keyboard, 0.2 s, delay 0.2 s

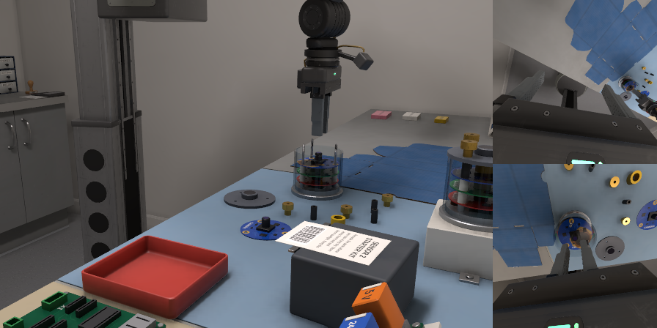R 145 178 935, 0 100 0, -43 0 -90, 22. L 355 -118 1330, 0 100 0, -18 0 -98, 110. Base. Camera 1130, 0 26 97, 100 -1 0

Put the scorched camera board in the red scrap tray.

R> f17
